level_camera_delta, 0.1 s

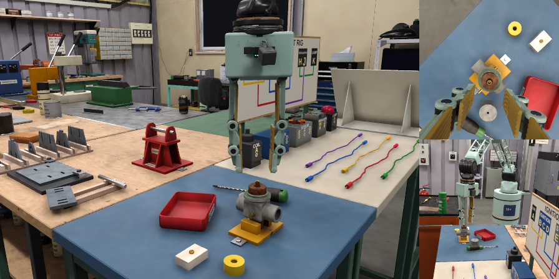R 90 211 655, 1 100 1, -100 1 5, 54. Camera 359, 0 25 97, 100 1 0

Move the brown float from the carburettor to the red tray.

R500497482499500501500
